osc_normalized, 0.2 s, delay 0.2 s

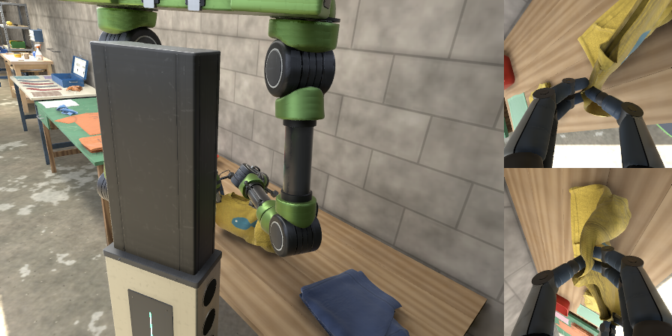R 433 -55 222, 41 0 -91, -89 21 -40, 0, tips 0 -6 141, 12 7 144, -12 7 144. L 425 119 215, 56 -1 -83, -72 -51 -48, 0, tips 0 4 141, 12 -7 144, -12 -7 145. Base. Camera -633 -384 850, 87 31 -39, 36 -93 7

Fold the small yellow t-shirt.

[0.153, -0.004, 0.155, -0.007, -0.054, 0.003, 1.00, 0.000, 0.000, 0.000, 0.000, 0.000, 0.000, 0.000, 0.000, 0.000, 0.150, -0.008, 0.158, 0.003, -0.081, -0.008, 1.00, 0.000, -0.007, -0.004, 0.000, 0.000, 0.000, 0.000, 0.000, 0.000, 0.000, 0.000, 0.000]
